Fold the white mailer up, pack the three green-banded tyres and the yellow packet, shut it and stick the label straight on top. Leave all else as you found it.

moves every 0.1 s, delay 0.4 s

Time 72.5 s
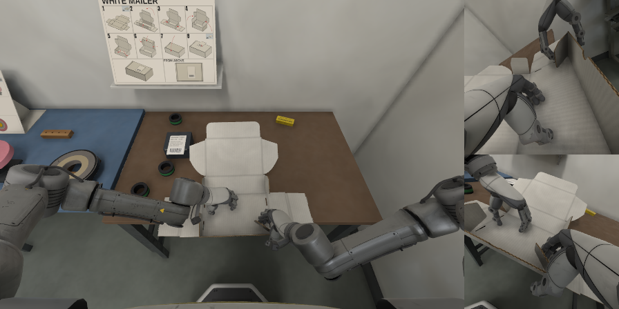C551 R529685307470595489487507599060t512513634i525589635m507589635r489589632e624596297 L491691331501600501408501460061t512489633i525413635m506412635r489411631e392601301 E500552

hold
Ri500498501
R499499501
R502497508500501500500i500498500m500499501
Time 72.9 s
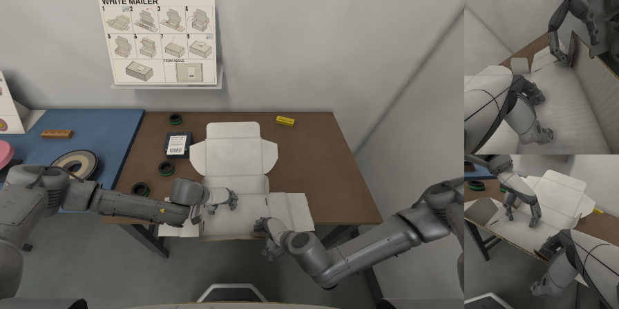C551 R526687302471595487484508598060t512513634i525590635m506589635r489589632e622599296 L491691331501600501408501460061t512489633i525413635m506412635r489411631e392601301 E500552

R506494516500503500500m500499500
R519491525503507500500e512486499
R531490529506511500500e519484491
R542490521508513499500m500501500e524486480
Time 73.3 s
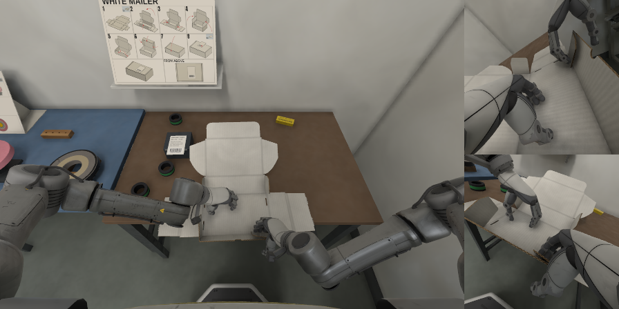C551 R526687302471595487484508598060t512513634i525589636m506589635r489589632e623599296 L491691331501600501408501460061t512489633i525413635m506412635r489411631e392601301 E500552

R546489512509513497500e524487477
R535478512505510493500i500501500e517480493
R518467519499506491500e507472512
R499459527495503491500e496469527
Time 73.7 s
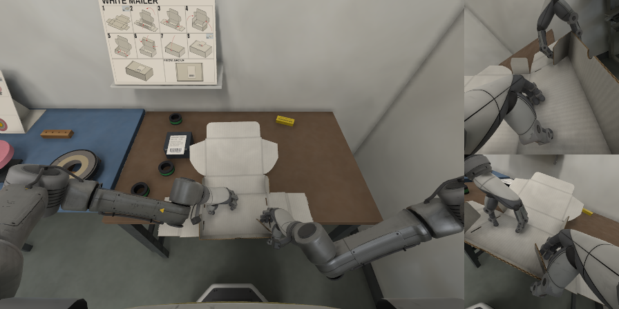C551 R534683311470595494494504600059t512513634i525588636m506588635r489589632e628593295 L491690331501600501408501460061t512489633i525412635m507411635r489411631e392601301 E500552

R487457528494501492500e489470533
R484465522496500494500e487476530
R488476514497499496500
R494488506
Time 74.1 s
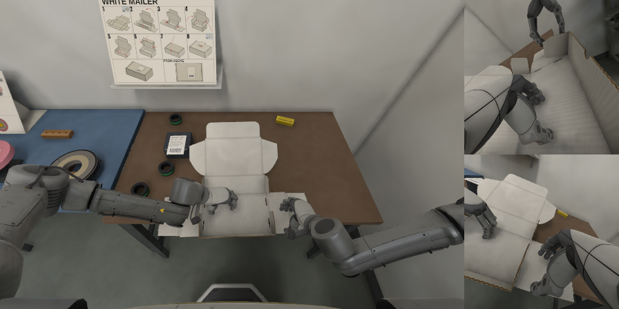C551 R548674319477597504508498600060t512513634i525589636m506589635r489589632e634585292 L491691332501600501408501460061t512489633i525413635m506412635r489411631e392601302 E500552

hold
hold
hold
R499500504500495500500t501503500i500497500m500497500r500497500
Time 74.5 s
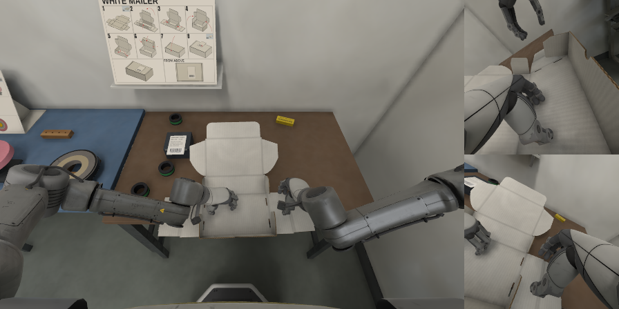C551 R544660328485599498509503600060t512513634i525589636m506589635r489589632e631575302 L492691331501600501408501460061t512489633i525412635m507412635r489411631e392601301 E500552

R498500509500489501500t501507500i500493500m500493500r500493500
R497501514499482502500t502510500i500490500m500490500r500490500
R497501518498475504500t502511500i500489500m500489500r500489500e505474502
R496501520497471504500t500502500i500498500m500499500r500495500
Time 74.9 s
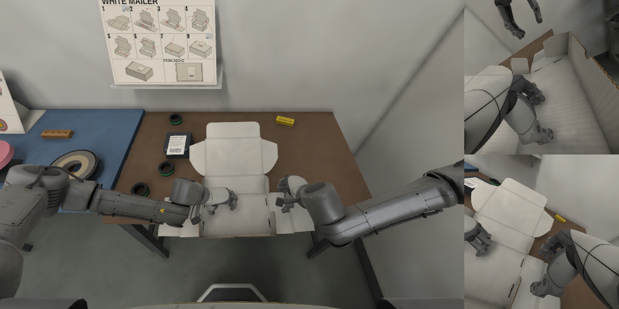C551 R544659328485599498508504600060t512513634i525589636m506589635r489589632e630574303 L491691331501600501408501460061t512489633i525412635m507412635r489411631e392601301 E500552

R496500521498469504500t501511498i499493499m500497499r500495500
R496500520498469505500t500500501i500497500m500497500
R497500520498469505500t500502500i500497500
R496500520497469504500t500505499i500496499m500499500
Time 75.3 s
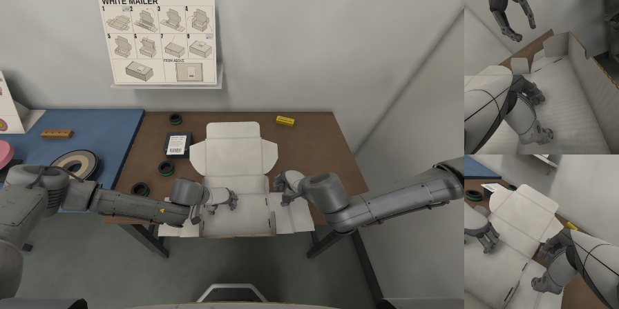C551 R542660333484598493483505598039t514523634i525578636m506578635r489579632e632567304 L491690331501600501408501460061t512489633i525412635m507412635r489411631e392601301 E500552

R495500520497469504500t502518496i499490498m500496499
R495500520498470504500t500501500i500499500m500499500
R495500519498470504500t499493502i500504501
R495500520497469504500t498490502e463498528
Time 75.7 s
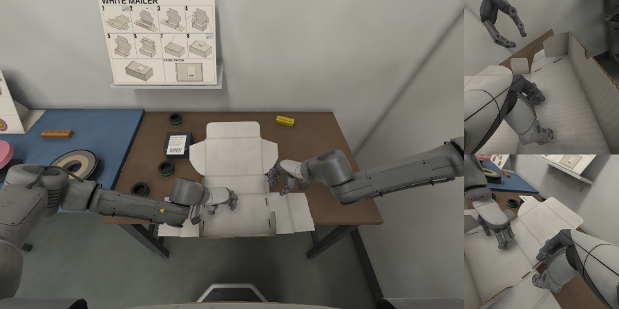C551 R541660341485597482442506581032t515526634i525574635m506575635r489574632e630558308 L491690331501600501408501460061t512489633i525412635m507412635r489411631e392601301 E500552

R495500520497469504500e461506527
R495502520497469503500i500501500
R494505518498471503500
R494516509497477503500e467531512
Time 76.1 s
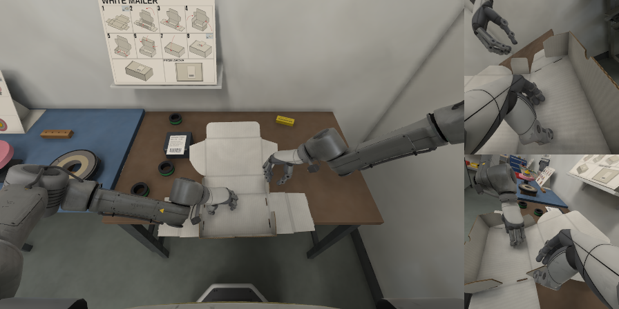C551 R539661348489596473412503548024t516532634i525571635m506573635r489574632e618551318 L491690331501600501408501460061t512489633i525413635m507412635r489411631e392601301 E500552

R497527498496485502500e476539505
R499532489496493500500
R500529486
R500523487499500500500
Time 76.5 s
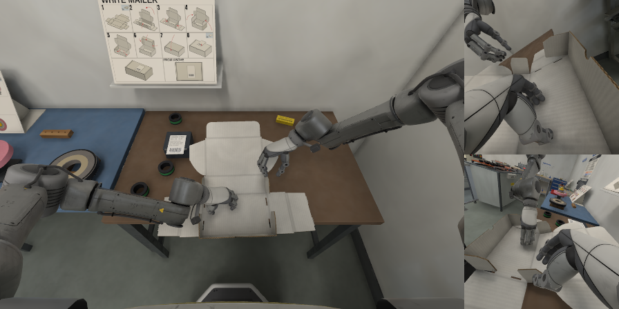C552 R537661356497594467400499505029t515528634i525573635m506574635r489574632e602554328 L491690331501600501408501460061t512489633i525412635m507412635r489411631e392600301 E500552

R500516490
R500508495
hold
hold
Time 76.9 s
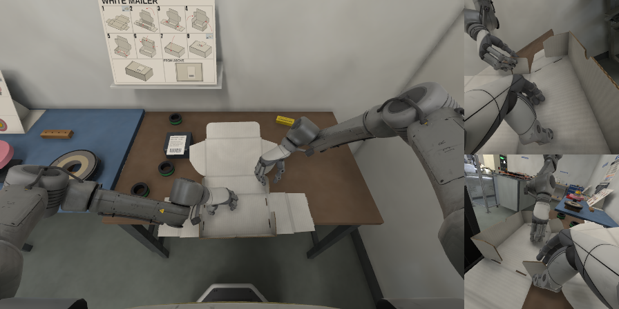C552 R537674353501593462400497491030t515528634i525573635m506574635r489574632e596568328 L491690331501600501408501460061t512489633i525412635m507411635r489411631e392601301 E500552

Rt500502500i500499500m500499500r500497500
Rt501505500i500496500m500496500r500494500
Ri500496500r500494500
Rt501504500i500496500m500496500r500494500
Rt501504500i500495500m500496500r500494500
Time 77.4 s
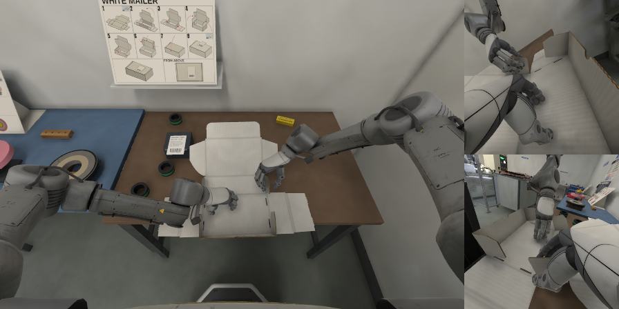C552 R537678351501592462400497491030t515528634i525573635m506574635r489574632e596572328 L491690331501600501408501460061t512489633i525412635m507411635r489411631e392601301 E500552

Rm500496500r500494500
Rt501504500i500495500m500495500r500494500
Rt501504500i500495500m500495500r500494500
Ri500495500m500495500r500494499
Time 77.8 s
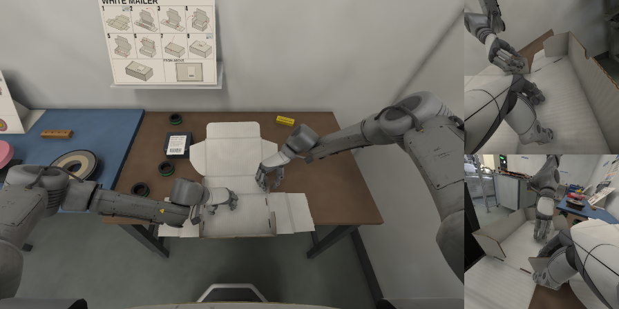C552 R537678351501592462400497491021t516532634i525570635m506570635r489568632e596572328 L491690331501600501408501460061t512489633i525412635m507411635r489411631e392601301 E500552

Rt501504500i500495500m500495500
Rt500502500i500495500m500495500r500499499
Rt500499500i500495500m500495500
Rt500505499i500497499m500499500
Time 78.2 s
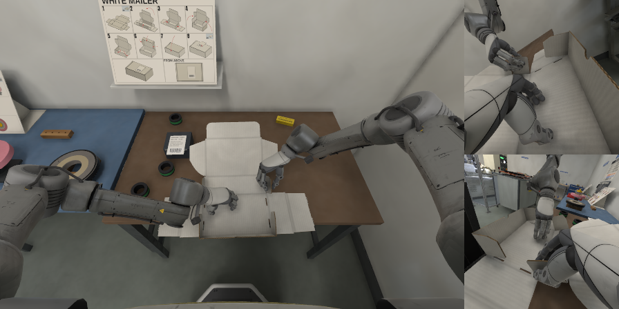C552 R537678351501592462400497491010t516537634i525563635m506563635r489559632e596572328 L491690331501600501408501460061t512489633i525412635m507411635r489411631e392601301 E500552

Rt502517494i498493496m500497498r500498499
Rt503528488i497488493m500495496r500497499
Rt503529487i497485493m499492495r500495498
Rt503527488
